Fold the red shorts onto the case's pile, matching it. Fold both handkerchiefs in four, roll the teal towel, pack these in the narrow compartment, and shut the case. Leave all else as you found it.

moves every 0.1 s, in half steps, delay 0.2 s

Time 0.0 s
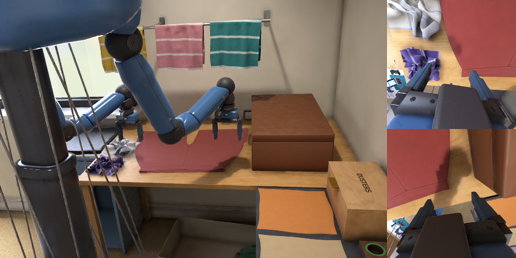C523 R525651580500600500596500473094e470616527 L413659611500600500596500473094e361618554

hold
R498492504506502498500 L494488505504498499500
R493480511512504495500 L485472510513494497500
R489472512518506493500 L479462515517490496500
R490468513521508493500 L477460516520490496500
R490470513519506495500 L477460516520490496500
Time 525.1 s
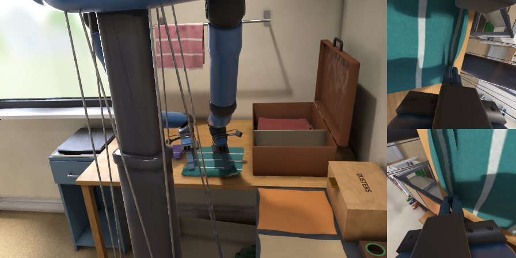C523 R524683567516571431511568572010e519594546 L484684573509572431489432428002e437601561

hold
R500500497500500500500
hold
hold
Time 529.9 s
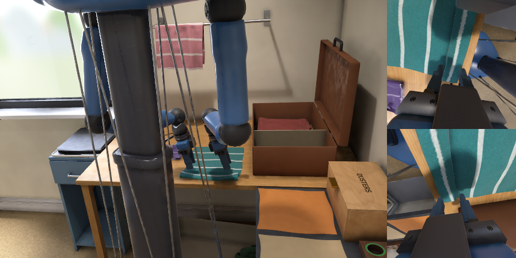C523 R523677562526597496515500599039e525604488 L484677569519598498484501401040e404603532

R496516480 L496516480
R497518481 L499516483502500499500
R498518488 L500518490
R500520497502500499500 L499520498503500500500
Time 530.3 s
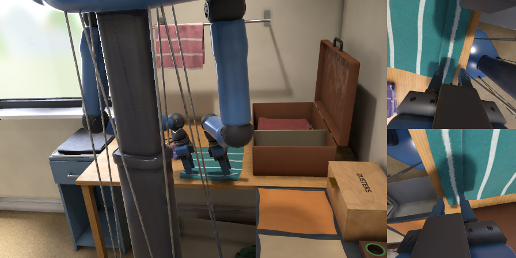C523 R522681558526597497515499599036e526603484 L483681565519598498484501401037e402602533

R500520503503500500500 L501520502
R500520503503500500500 L501520502502500499500
hold
R500502500
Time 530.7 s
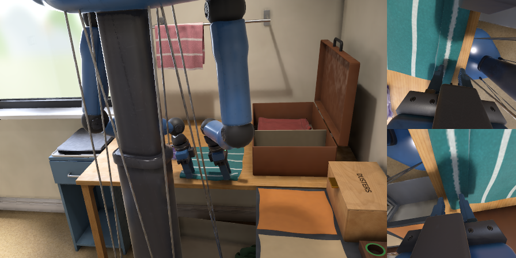C523 R522685557526597499516497599036e526603485 L483685564519598500484503401037e403603533

L500500500
R500500500
hold
hold
R500500500
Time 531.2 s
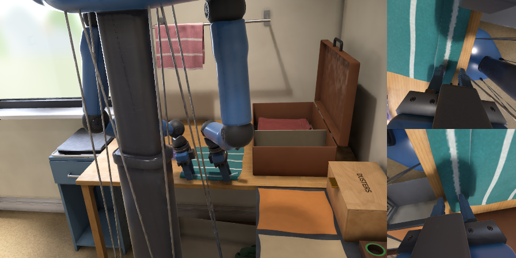C523 R522686557526597499515497599036e526603485 L483686564519598500484503401037e403603533

R500502500 L500502500
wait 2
R500500500 L501500502
R500502500 L501502502
hold
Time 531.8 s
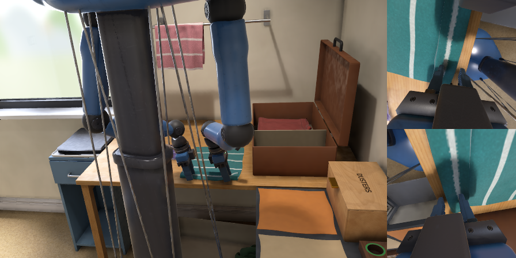C523 R522687557526597499516497599036e526603485 L483687564519598500484503401037e403603533

hold
R500500500
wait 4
R500502500 L500502500
hold
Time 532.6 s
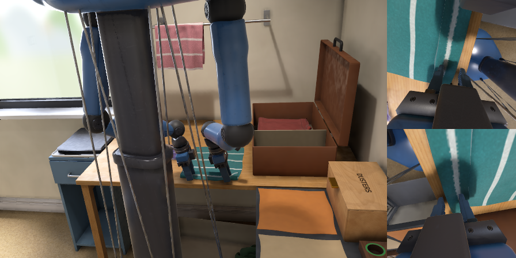C523 R522687557526597499516497599036e526603485 L483687565519598500484503401037e403603533

R501502502
hold
L502502499
hold
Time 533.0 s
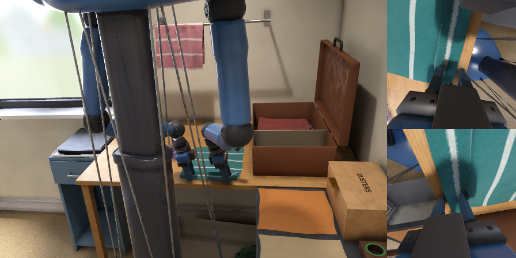C523 R523688557526597499515497599036e526603485 L483687565519598500484504401037e403603534

L500500500
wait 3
R502502499
L500502500
hold
hold
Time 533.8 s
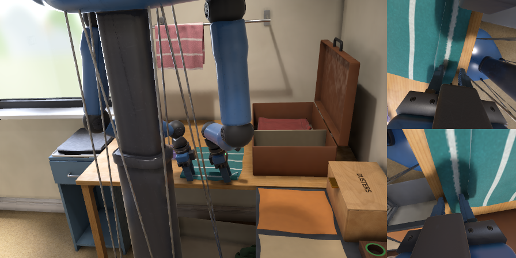C523 R523688557526597499515497599036e526603485 L483688564519598500484504401037e403603534

hold
R500502500 L500502500
hold
hold
hold
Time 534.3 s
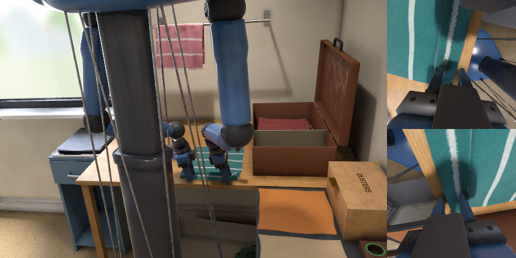C523 R523688557526597499515497599036e526603485 L483688564519598501484504401037e403603534

R502502499500500500497 L500500500500500500497
L500502500
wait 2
R500502500499502498497 L500502500500500500497
hold
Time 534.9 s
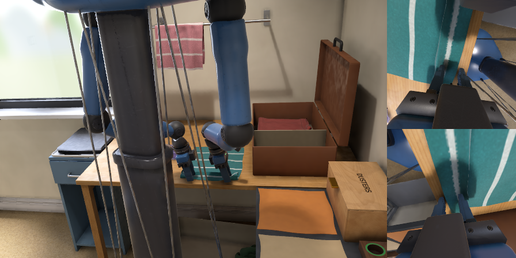C523 R523688557526597500515496599034e526603485 L483688565519598501484504401035e403603534

R502502499498500501497 L500502497498500501497
hold
L500502500500500500497
hold
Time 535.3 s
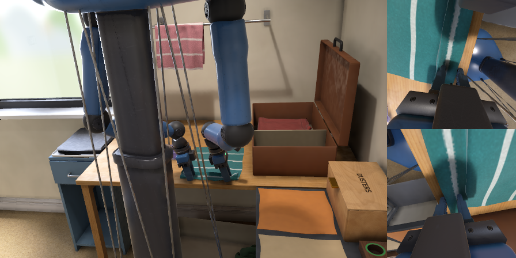C523 R523688557526597499516497599028e526603485 L483688564519598501484504401029e404603534

L500504500
hold
R500504497500500500497 L500502500498500501497
hold
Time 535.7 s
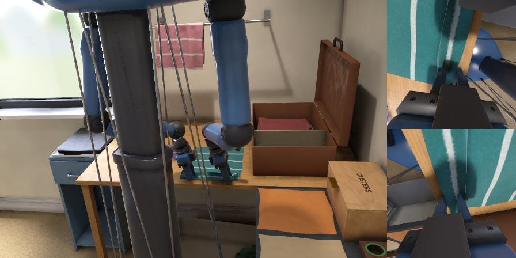C523 R523688557526597499516497599028e526603485 L483688565519598501484504401026e403603534

hold
L499504498
hold
R502504499497500500497 L499502498
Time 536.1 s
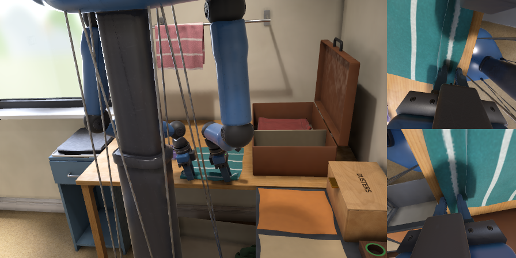C523 R523688557526597500516496599025e526603485 L483688565519598501484504401023e404603534

hold
hold
R500502497500500500497 L500504500499498498497
hold
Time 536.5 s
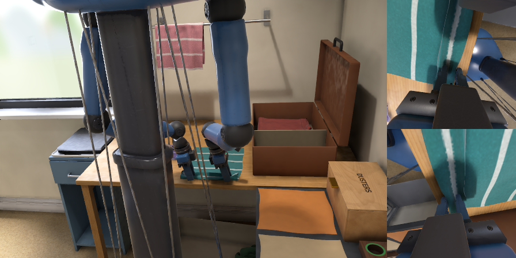C523 R523688557526597499516497599022e526603485 L483688565519598501484504401023e404603534

R502504499499500498497 L499504498500500500500
L499502498500500500497
hold
L500504500498500501500
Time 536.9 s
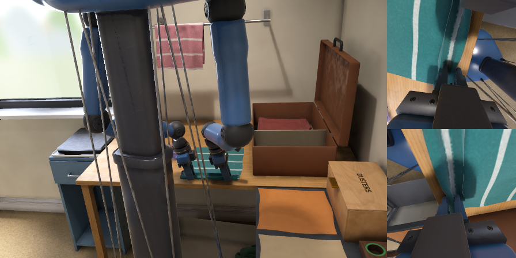C523 R523688557526596499516496599017e526603485 L483688565519598501485504401017e403603534

R502504499498500501497 L500504500498500501497
hold
R500504500500500500497 L499504498500500500497
hold
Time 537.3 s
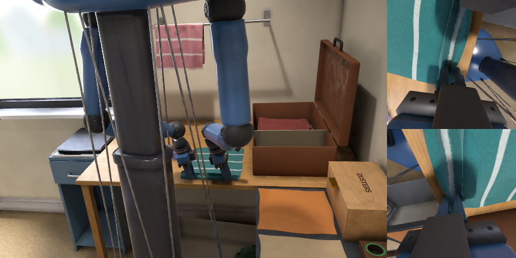C523 R523688557526597499516497599014e526603485 L483688565519598501485504401015e404603534

hold
hold
R500500500 L500500500
hold
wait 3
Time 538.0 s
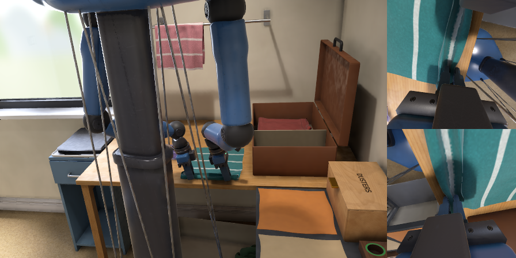C523 R523688557526597499516497599012e526603485 L483688564519598501485504401012e403603534

R501500502500500500497 L501500502500500500497
L501500502500500500507
hold
L500500500
L500500500500500500507
hold
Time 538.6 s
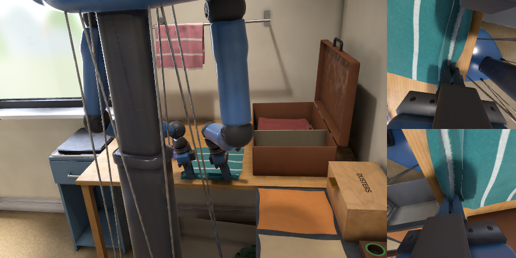C523 R523688557526597499516497599012e526603485 L483688565519598501485504401011e403603534

R500500500 L500500500
hold
L500500500500500500507
R500500500
L500502500500500500507
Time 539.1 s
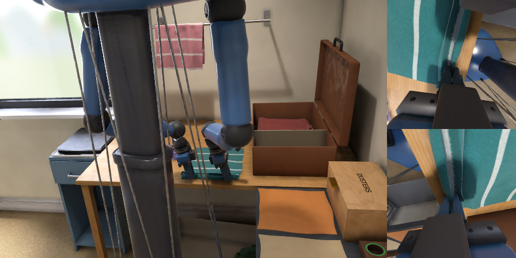C523 R523688557526597499516497599011e526603485 L483688565519598501485504401007e403603534

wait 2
R498492501 L499494498
R498484501502500499500 L496486498
R500480503 L497482500499500498507
R500482503497498500500 L498482501497500500500
